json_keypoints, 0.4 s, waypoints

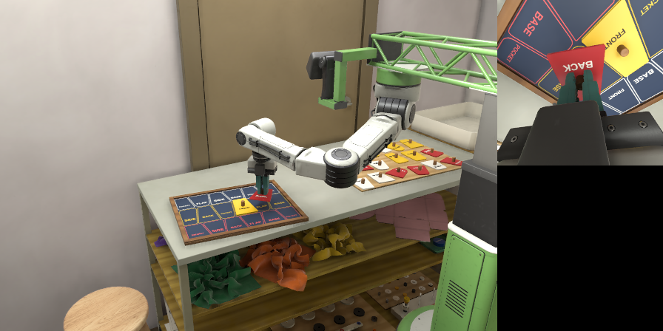R 492 421 78, 0 0 -100, 66 75 0, 12. Base. Camera -736 1030 762, 84 -38 -39, -42 -91 -3
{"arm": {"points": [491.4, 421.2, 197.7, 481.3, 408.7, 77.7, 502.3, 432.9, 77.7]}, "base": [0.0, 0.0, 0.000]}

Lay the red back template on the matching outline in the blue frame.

{"arm": {"points": [449.4, 516.8, 190.0, 446.7, 507.2, 70.0, 452.4, 526.7, 70.0]}, "base": [0.3, -0.1, 0.000]}
